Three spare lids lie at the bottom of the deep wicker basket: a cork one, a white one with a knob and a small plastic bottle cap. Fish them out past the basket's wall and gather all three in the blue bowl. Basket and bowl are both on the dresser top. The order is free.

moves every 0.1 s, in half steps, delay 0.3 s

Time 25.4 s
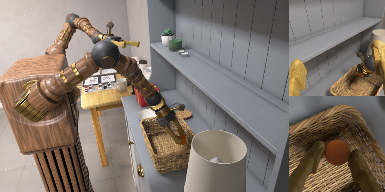C527 R526647448551582474455500411038e455543430 L480562518584507446449479417100e381540602

R437494607500458507500
R438498608500456507500
R436500608502456509500
R436500608502456509500
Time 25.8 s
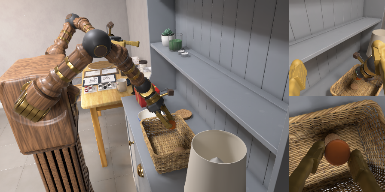C527 R516641466552584486476498403038e450537434 L480562518584507446449479417100e381540602

R436500608502458509500
R436500608500458507500
R436500608500456507500e514532539
R436502608500456507500e517536540
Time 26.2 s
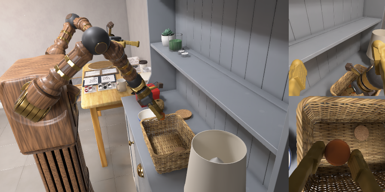C527 R505641486550587500503498400038e449536439 L480562518584507446449479417100e381540602

R436512605502458509500e523546540
R440528600502460509500
R450550580502468506500
R463566557502476503500
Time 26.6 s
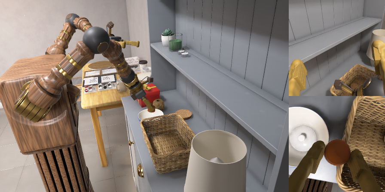C527 R494642505544589512530498405038e448538447 L479562518584507446449479417100e381540602

R476566531
R487554512501494502500
R491532502
hold
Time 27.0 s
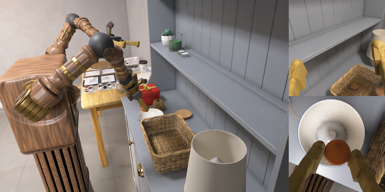C527 R487652517538590519545500411038e450546455 L480562518584507446449479417100e381540602

hold
hold
hold
R496526498
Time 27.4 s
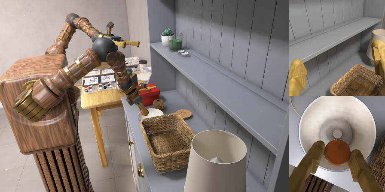C527 R487656518537591520546500411038e451549456 L480562518584508446449479417100e381540602

R497550500
R497566500
R497562500
R495550496
R492534496
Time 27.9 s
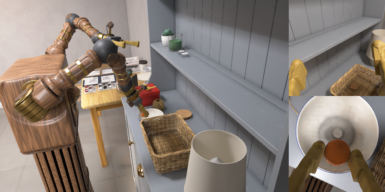C527 R487660518537591519546500411038e452552458 L479562518584507446449479417100e381540602

R492518496499500498500
hold
hold
hold
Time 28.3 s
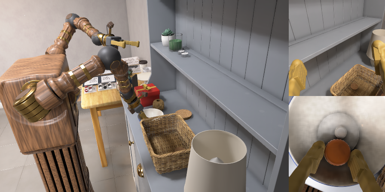C527 R487670518537591520546500411038e454559461 L480562518584508446449479417100e381540602

R495502496500500500510
R495502496500500500509
hold
hold
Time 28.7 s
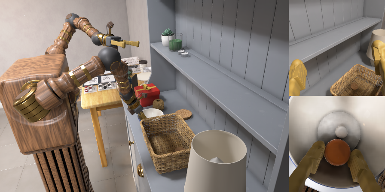C527 R487671518538590519546500411039e454560461 L479562518584507446449479417100e381540602

R492482496
R491456494
R490424493
R488400491
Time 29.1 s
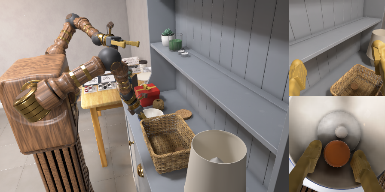C527 R487671518538591519546500411047e454560461 L480562518584508446449479417100e381540602

R494388479502502499520e493446453
R507390462500504497500e495448439
R523408438500506497500e503462428
R539438416502510496500
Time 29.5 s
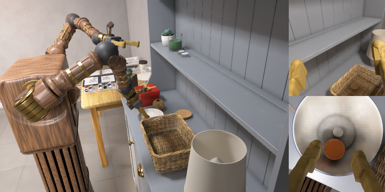C527 R486657517538590519546500411047e451547455 L480562518584507446449479417100e381540602

R550466400502512496500
R557486393501512494500
R559496391501512494500
R559500391502512493500
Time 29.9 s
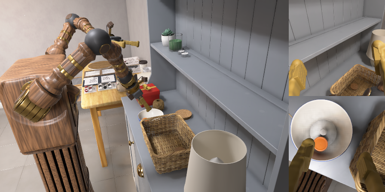C527 R491643508540590519543500410067e448539446 L479562518584507446449479417100e381540602

R559500391502514493500
R558500390501514494500
R558502390501512494500
R559504391501512494500
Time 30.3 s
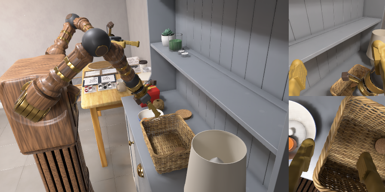C527 R504641487545588517535500406067e451537428 L480562518584507446449479417100e381540602

R555514399501512494500
R550528413501510494500
R538538437499508496500
R524542462
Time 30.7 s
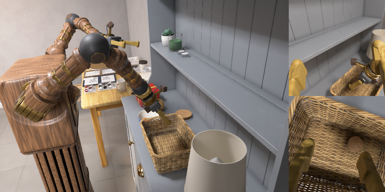C527 R514641470548586515529500404067e452539417 L480562518584507446449479417100e381540602

R508534481
R498520491
hold
hold
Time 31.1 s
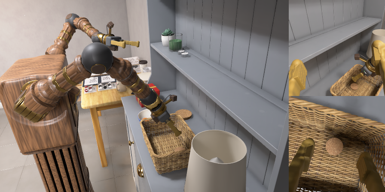C527 R524648457551585512524500403067e455546411 L480562518584508446449479417100e381540602

R492502499
R492502499500502500500
hold
hold
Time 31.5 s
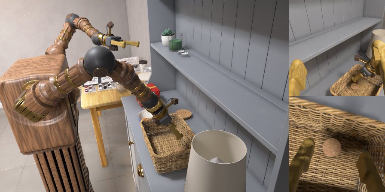C527 R524649457551585512524500403067e456546410 L480562518584507446449479417100e381540602

R490502497500500500500
R493514498
R497538500
R503566500
R508586501
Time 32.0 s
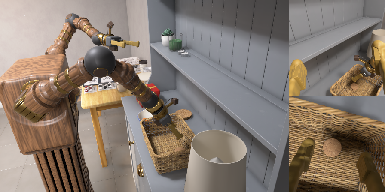C527 R524650457551585512523500403067e456547411 L479562518584507446449479417100e381540602

R508590501
R507586500
R503572500
R502560499
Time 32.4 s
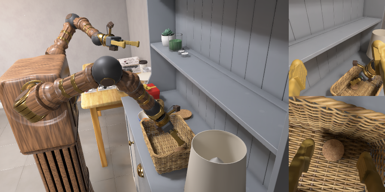C527 R526661458551585512523500403067e460554411 L480562518584508446449479417100e381540602

R499546498
R496536498
R492524496
hold
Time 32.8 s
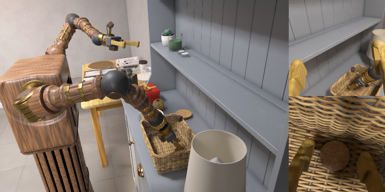C527 R529674458551585512523500403067e465568413 L480562518584508446449479417100e381540602

R491504494499500498500
hold
hold
hold
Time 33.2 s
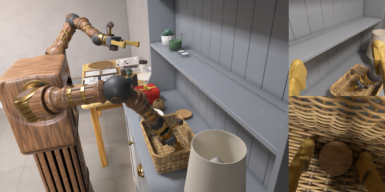C527 R529677458552585513523500403067e466571413 L480562518584508446449479417100e381540602

R489502496498500501460
R489502496498500501460
R489502496500500500460
R491502494500500500460
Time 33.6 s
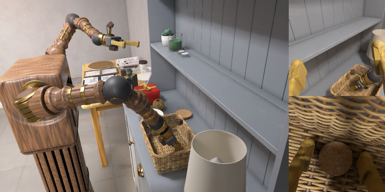C527 R529677458552584512523500403067e466571413 L480562518584507446449479417100e381540602

R491502494500502500490
R491502494498502501490
R486486495498500501490
R482458493
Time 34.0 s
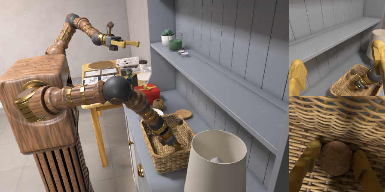C527 R529677458552584513524500403050e466572413 L480562518584508446449479417100e381540602

R477424492e489442526
R470400490
R466384495
R462380503498498501500
